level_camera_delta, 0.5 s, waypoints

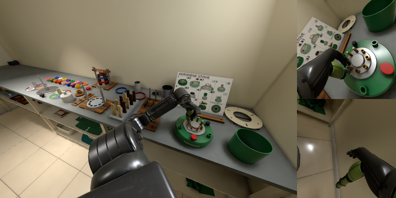R 317 926 -305, -1 97 -22, 88 12 46, 96, tips 15 -12 123, 21 106 124, 4 106 125, -13 107 122, -28 104 102. L 264 465 452, -1 100 3, -91 0 -42, 8, tips 15 -34 125, 24 -57 125, 6 -58 126, -10 -43 56, -22 -41 51. Base. Head 66 35. Camera 1437, 0 57 82, 100 0 0

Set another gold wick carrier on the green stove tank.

R500500500500500500500t500500500i500500500r500500500 L490470503500500500526t500512500i500485500m500485499r500503508l501502506 B501500500
